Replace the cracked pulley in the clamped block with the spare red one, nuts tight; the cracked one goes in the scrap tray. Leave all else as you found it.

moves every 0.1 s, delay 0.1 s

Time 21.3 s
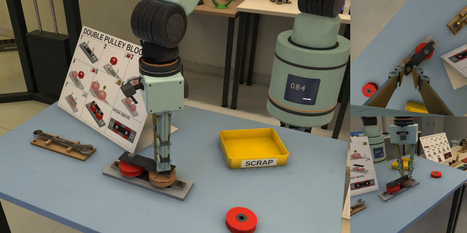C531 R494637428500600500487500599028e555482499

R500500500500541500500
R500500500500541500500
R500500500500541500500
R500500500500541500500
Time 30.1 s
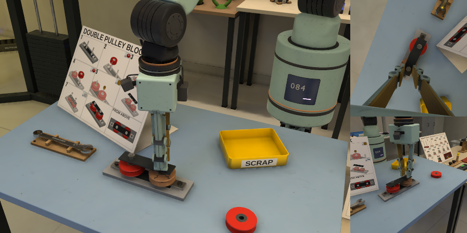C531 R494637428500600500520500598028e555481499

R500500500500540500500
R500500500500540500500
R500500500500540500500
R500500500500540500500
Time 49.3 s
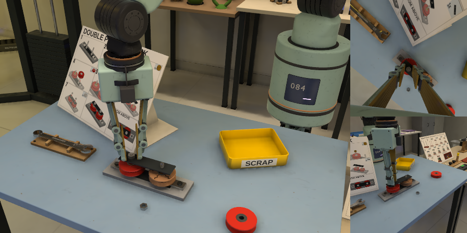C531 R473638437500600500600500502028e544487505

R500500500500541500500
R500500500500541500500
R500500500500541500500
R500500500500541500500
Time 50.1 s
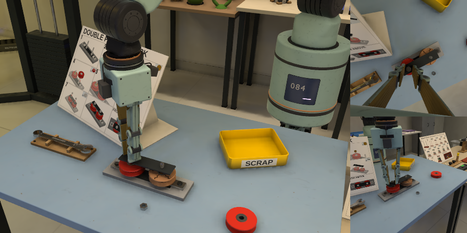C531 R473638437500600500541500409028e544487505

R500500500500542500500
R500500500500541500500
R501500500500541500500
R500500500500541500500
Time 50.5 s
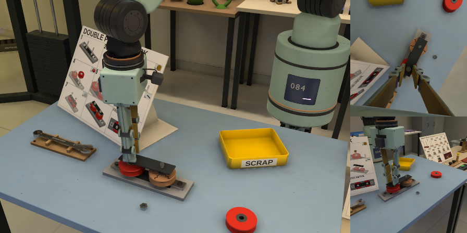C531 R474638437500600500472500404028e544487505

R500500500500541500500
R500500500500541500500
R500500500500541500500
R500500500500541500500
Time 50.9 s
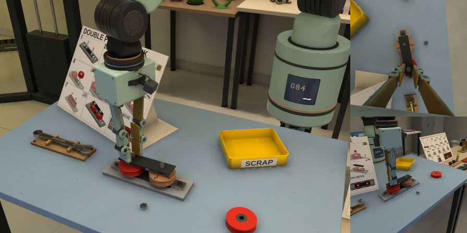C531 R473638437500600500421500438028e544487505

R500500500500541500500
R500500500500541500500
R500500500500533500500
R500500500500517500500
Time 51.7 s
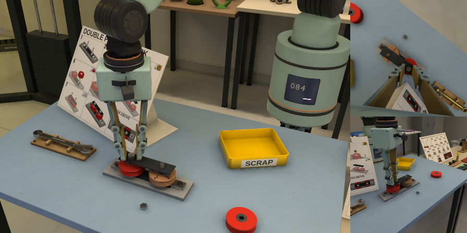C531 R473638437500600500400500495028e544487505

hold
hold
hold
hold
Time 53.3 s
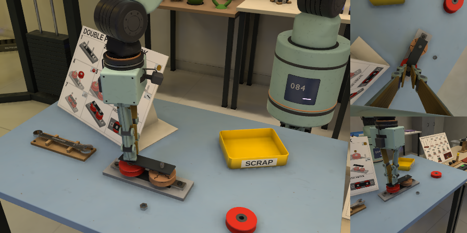C531 R473638437500600500505500400016e544487505

R500499500500459500500
R500499500500459500500
R500499500500459500500
R500499500500459500500
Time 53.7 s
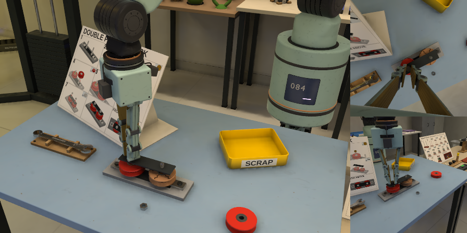C531 R473638437500600500562500422016e544487505

R500499500500459500500
R500499500500459500500
R500499500500459500500
R500499500500459500500
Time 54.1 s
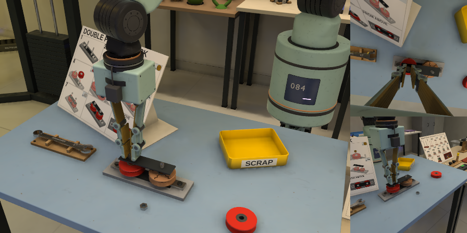C531 R473638437500600500594500465016e544487505

R500499500500459500500
R500499500500460500500
R500499500500459500500
R500499500500459500500
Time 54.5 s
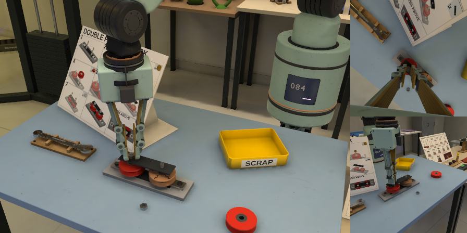C531 R473638437500600500597500526016e544487505

R500499500500459500500
R500499500500459500500
R500499500500459500500
R500499500500459500500
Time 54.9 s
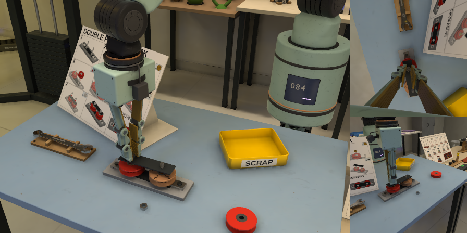C531 R473638437500600500563500578016e544487505

R500499500500459500500
R500499500500459500500
R500499500500459500500
R500499500500459500500
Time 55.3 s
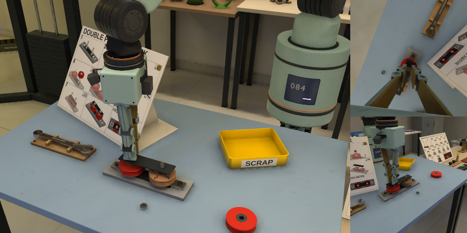C531 R473638437500600500498500600016e544487505

R500499500500460500500
R500499500500461500500
R500499500500473500500
R500499500500489500500
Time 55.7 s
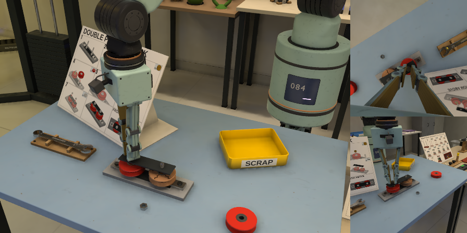C531 R473638437500600500447500585016e544487505

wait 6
R500498500500500500512
hold
hold
hold
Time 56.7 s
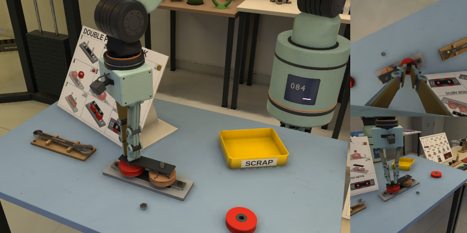C531 R473638437500600500446500584018e544487505

hold
hold
R500501500500506500500
R500501500500522500500
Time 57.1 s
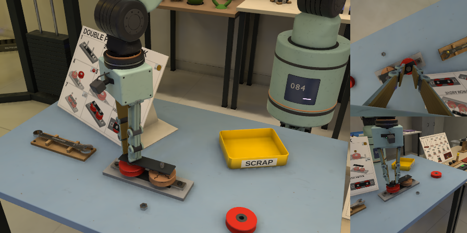C531 R473637437500600500449500586028e544487505

R500500500500536500500
R500499500500541500500
R500500500500541500500
R500500500500541500500
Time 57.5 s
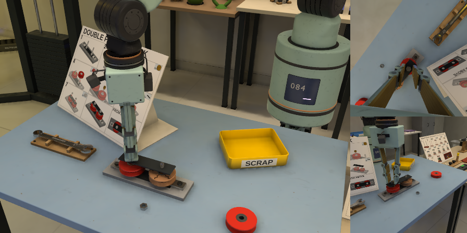C531 R473637437500600500496500600028e544487505

R500500500500542500500
R500500500500541500500
R500500500500541500500
R500500500500541500500
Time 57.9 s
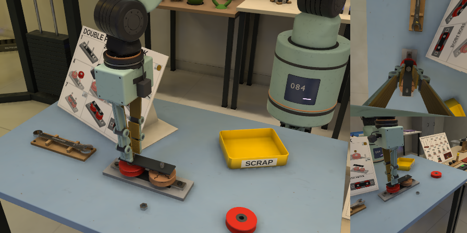C531 R473637437500600500561500579028e544487505

R500500500500541500500
R500500500500541500500
R500500500500541500500
R500500500500541500500
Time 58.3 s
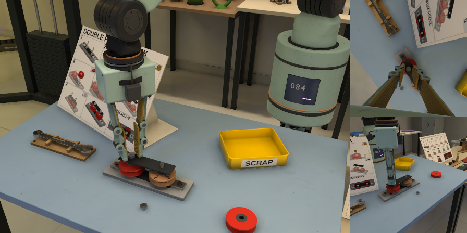C531 R473637437500600500593500535028e544487505

R500500500500541500500
R500500500500541500500
R500500500500541500500
R500500500500541500500
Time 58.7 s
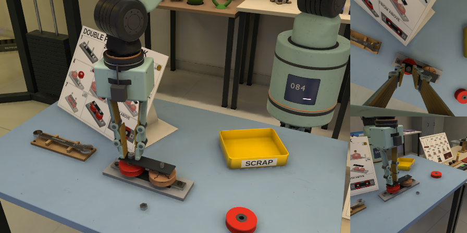C531 R473637437500600500594500467028e544487505

R500500500500541500500
R500500500500541500500
R500500500500540500500
R500500500500540500500
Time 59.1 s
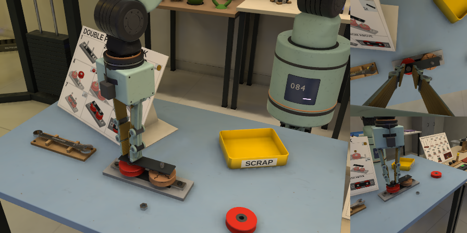C531 R473637437500600500563500423028e544487505

R500500500500541500500
R500500500500541500500
R500500500500541500500
R500500500500541500500
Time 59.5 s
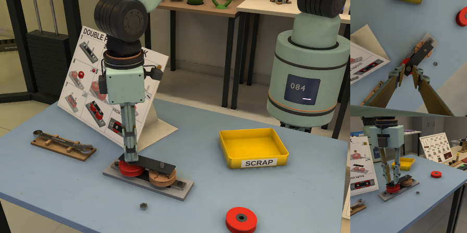C531 R473637437500600500507500400028e544487505

R500500500500541500500
R500500500500541500500
R500500500500541500500
R500500500500541500500
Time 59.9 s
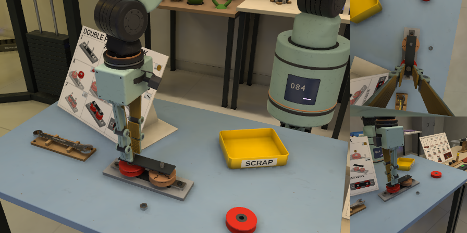C531 R473637437500600500447500415028e544487505

R500500500500541500500
R500500500500541500500
R500500500500541500500
R500500500500540500500
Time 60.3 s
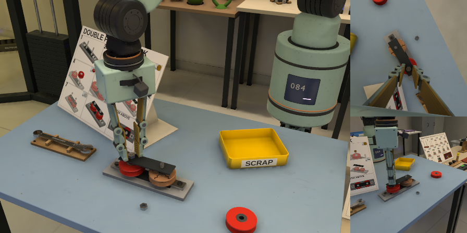C531 R473637437500600500407500462028e544487505

R500500500500528500500
R500500500500512500500
hold
R500500500500500500482
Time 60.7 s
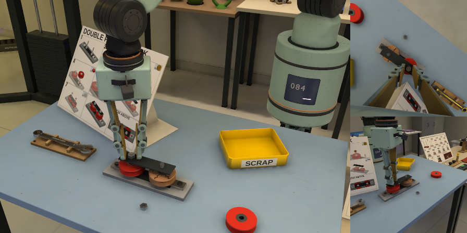C531 R473637437500600500400500496028e544487505

hold
R500500500
hold
hold
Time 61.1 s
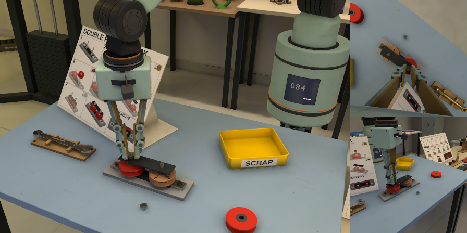C531 R473638437500600500400500495017e544487505

hold
R500499500500499500493
R500499500499487500504
R500499500499471500500
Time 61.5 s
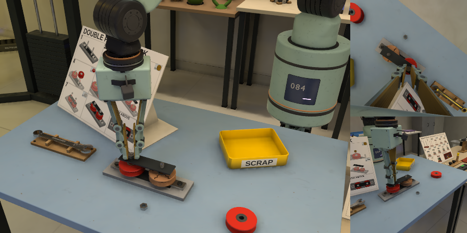C531 R473638437500600500400500493016e544487505

R500499500500461500500
R500499500501459501500
R500499500500459501500
R500499500500459500500
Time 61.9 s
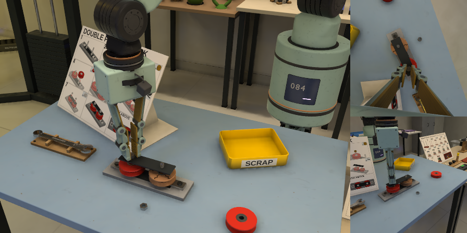C531 R473637437500600500420500439016e544487505

R500499500500459499500
R500499500500459500500
R501499500500459500500
R501499500500459500500
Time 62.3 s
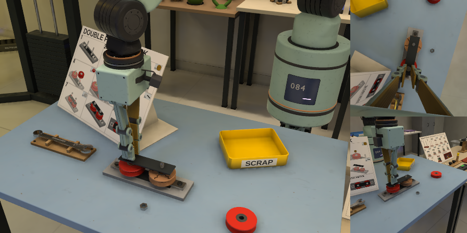C531 R473637437500600500471500404016e544487505

R501499500500460500500
R500499500500459500500
R500499500500459500500
R501499500500459500500
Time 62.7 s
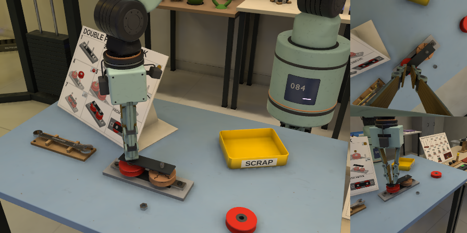C531 R473637437500600500532500405016e544487505

R501499500500459500500
R501499501500459500500
R500499501500459500500
R500499501500458500500
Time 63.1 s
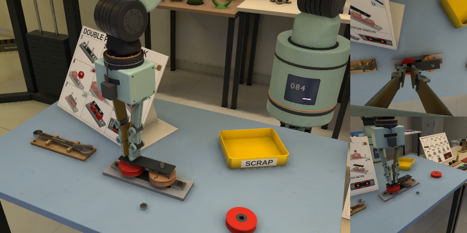C531 R473637437500600500586500448016e544486505

R500499501500459500500
R501499500501459500500
R500499500501459500500
R500499501500459500500
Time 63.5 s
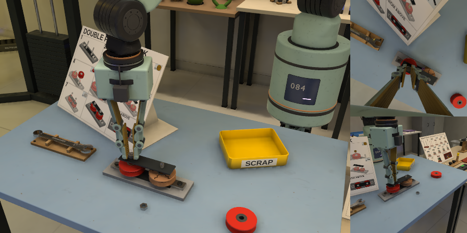C531 R473637437500600500600500508016e544487505

R500499501499459500500
R500499501500459500500
R500499501501459501500
R500499501500459501500
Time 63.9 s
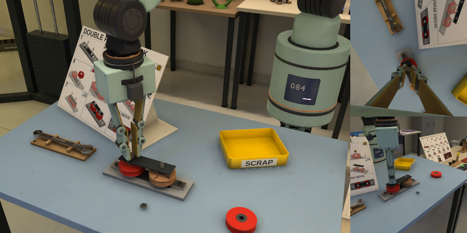C531 R473637437500600500581500559016e544487505

R500499501500459500500
R500499500500459500500
R500499500500459500500
R500499500500459500500
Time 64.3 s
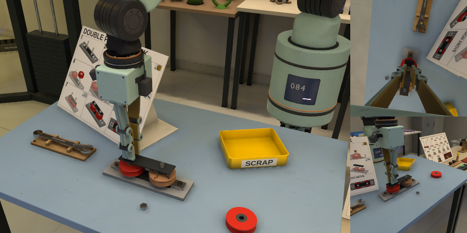C531 R474637437500600500524500597016e544486505

R499499500500459500500
R499499500500459501500
R499499500500459500500
R500499500500463500500
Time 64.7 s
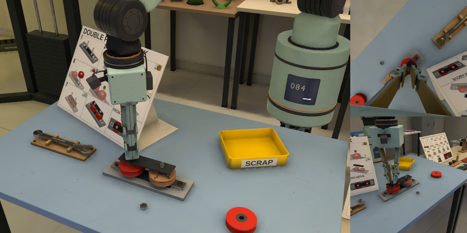C531 R474637437500600500470500595016e544487505

R500499500500478500500
hold
hold
R500500500500500501512
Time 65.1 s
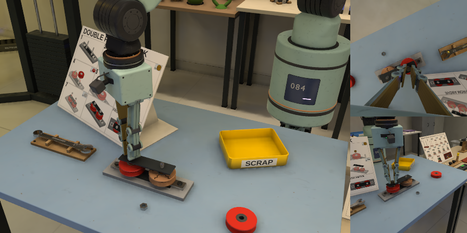C531 R474637437500600500445500584016e544487505

hold
hold
hold
hold
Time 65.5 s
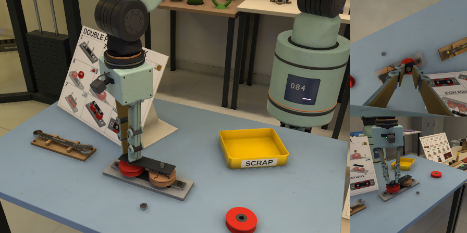C531 R473637437500600500445500584028e544486505

R500500500500511500500
R500500500500527500500
R500500500500538500500
R500500500500540500500
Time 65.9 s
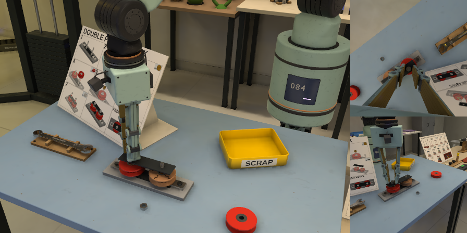C531 R473637437500600500469500595028e544486505

R500500500500540500500
R500500500500540500500
R500500500500540500500
R500500500500540500500
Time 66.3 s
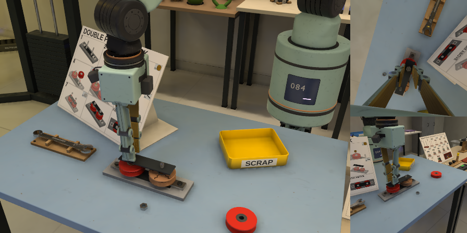C531 R474637437500600500536500593028e544487505

R500500500500540500500
R500500500500540500500
R500500500500540500500
R500500500500540500500
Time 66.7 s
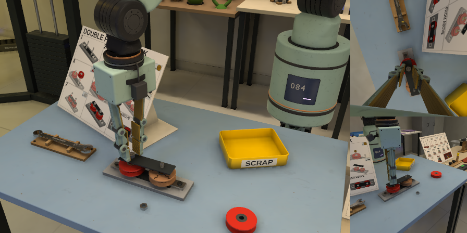C531 R474637437500600500583500556028e544487505

R500500500500540500500
R500500500500539500500
R500500500500539500500
R500500500500540500500
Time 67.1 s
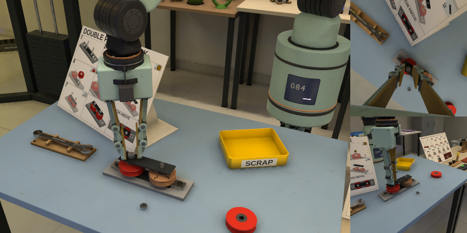C531 R473637437500600500600500499028e544487505

R500500500500540500500
R500499500500540500500
R500500500500540500500
R500500500500540500500
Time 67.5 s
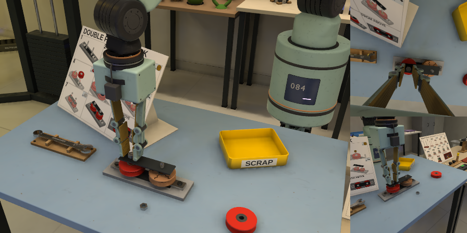C531 R473637437500600500585500448028e544486505

R500500500500538500500
R500500500500524500500
R500500500500509500500
hold
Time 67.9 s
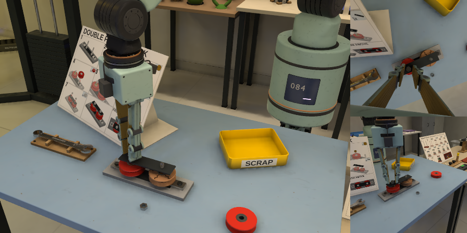C531 R473637437500600500554500416028e544486505

R500500500500499500483
hold
hold
hold
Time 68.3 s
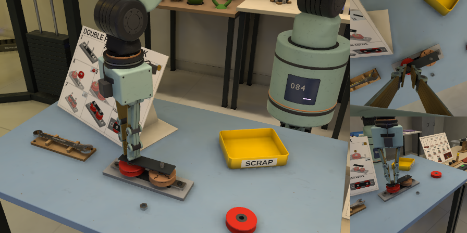C531 R473637437500600500555500416017e544486505

hold
R500500500500500500493
R500500500500498500500
R500499500500485500504
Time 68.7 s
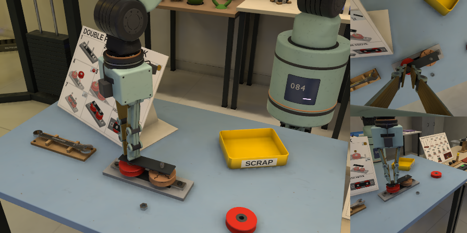C531 R473637437500600500555500416016e544486505

R500499500500469500500
R500499500500460500500
R500499500500459500500
R500499500500459500500
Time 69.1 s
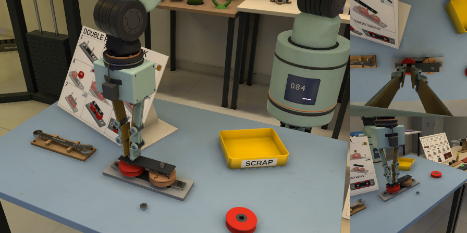C531 R473637437500600500590500457016e544487505

R500498500500459500500
R500498500500459500500
R500498500500459500500
R500498500500459500500
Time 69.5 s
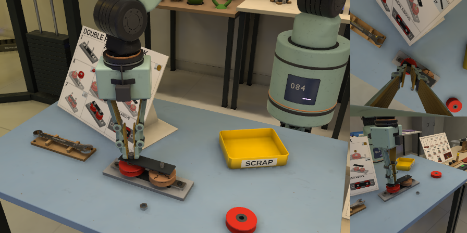C531 R473637437500600500600500510016e544487505

R500498500500459500500
R500498500500459500500
R500497500500459500500
R500497500500459500500
